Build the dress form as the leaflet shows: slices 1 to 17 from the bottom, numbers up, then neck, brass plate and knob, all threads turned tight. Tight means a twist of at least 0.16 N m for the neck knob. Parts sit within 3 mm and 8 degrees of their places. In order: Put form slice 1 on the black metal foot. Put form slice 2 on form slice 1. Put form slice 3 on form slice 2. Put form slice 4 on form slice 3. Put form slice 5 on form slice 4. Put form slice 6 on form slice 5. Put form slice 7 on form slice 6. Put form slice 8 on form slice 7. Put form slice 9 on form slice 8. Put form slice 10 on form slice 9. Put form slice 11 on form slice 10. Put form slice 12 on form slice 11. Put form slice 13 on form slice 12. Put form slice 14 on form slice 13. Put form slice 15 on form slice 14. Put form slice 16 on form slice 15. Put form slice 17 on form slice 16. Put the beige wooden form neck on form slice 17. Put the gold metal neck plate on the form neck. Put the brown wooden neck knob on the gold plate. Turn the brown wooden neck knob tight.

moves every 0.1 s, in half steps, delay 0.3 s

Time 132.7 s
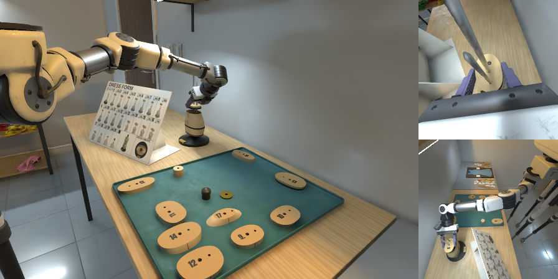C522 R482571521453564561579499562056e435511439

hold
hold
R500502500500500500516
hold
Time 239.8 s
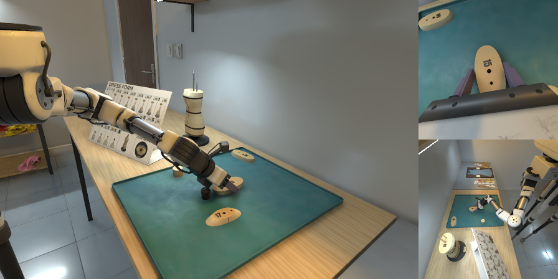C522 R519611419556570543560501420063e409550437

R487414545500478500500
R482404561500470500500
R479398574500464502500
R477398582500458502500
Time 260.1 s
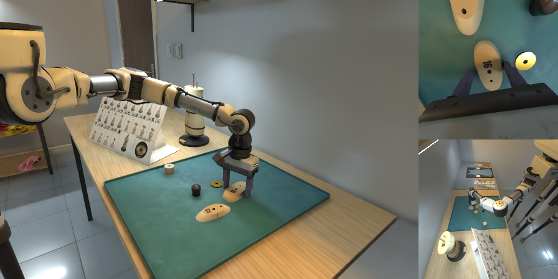C522 R525613412500600501421500561068e440533438

hold
hold
hold
hold
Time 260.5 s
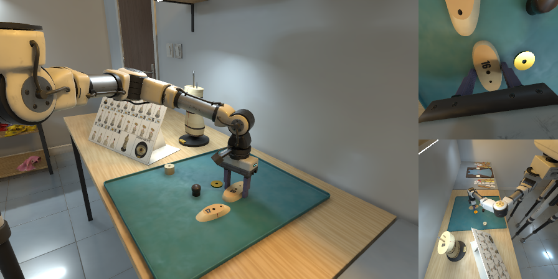C522 R525613412500600500422500562055e440534438

R504504498
R508504495
R514504493500500500500
R517504491
R519504489
R519504489
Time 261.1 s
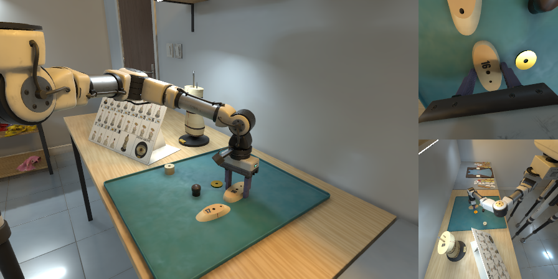C522 R526613411500600500422500562055e442534437

R519504489
R519504489
R517504489e522500493
R513504491e516496495
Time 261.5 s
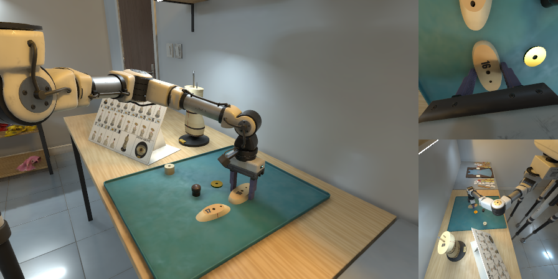C522 R530613409500600500422500562055e446535436

R508504495
hold
hold
R490502505500500500508
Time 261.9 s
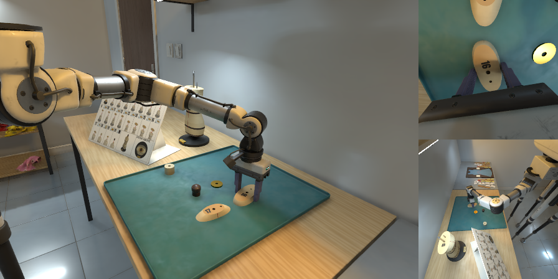C522 R533613407500600500422500562055e449534435

R481502509
R473500514
R469500516502500502500
R467496518509500509500
R469492518515500519500
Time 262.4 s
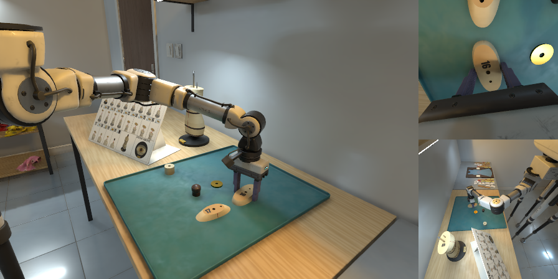C522 R530613409500600501422500562055e445534436

R475488514520500527500
R481488509520500527500e553468482
R486490507515500519500
R490494505509500511500
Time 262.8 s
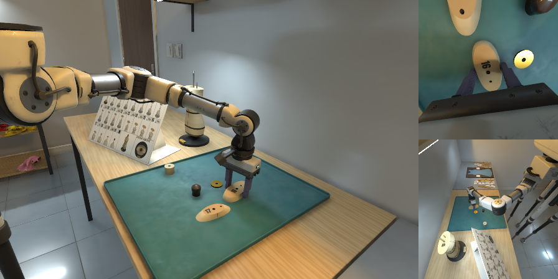C522 R524612412491599508422488561055e447530436

R494498504
hold
R500500500
hold
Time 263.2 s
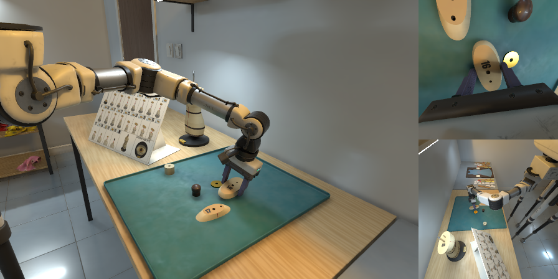C522 R521610414478596518424472559055e453527434

R498500500
R487500509
R475500520
R468500526
R468500526
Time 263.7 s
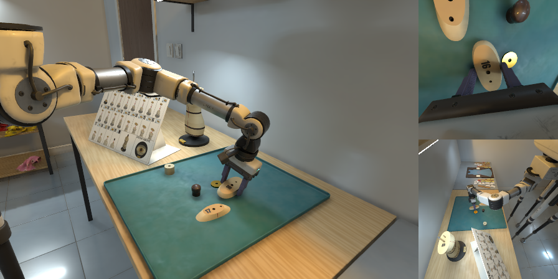C522 R520610415478596518424472559055e451527435

R473500522
R481500515500500500513
R491500509
hold
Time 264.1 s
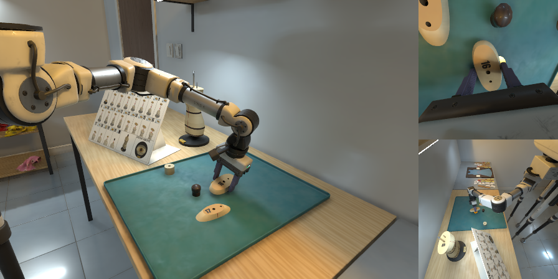C522 R513610420479596517424472559055e444526437

hold
hold
hold
R500502500498500500500
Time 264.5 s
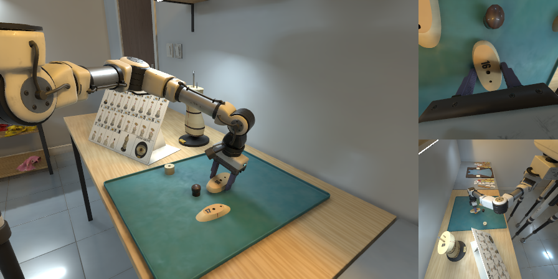C522 R512610421479596518424472559067e442526438

R496500502488498501500e490504503
R492500503474496502500
R488502503454492509500
R484506503437490518500
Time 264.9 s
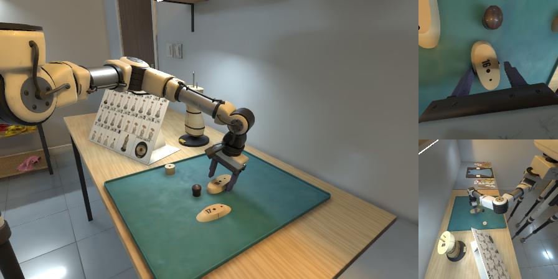C522 R512610421478597514424475560068e441526438

R488506501427490525500
R492504499430494529500
R498500498444498526500e554546474
R500500500461498521500
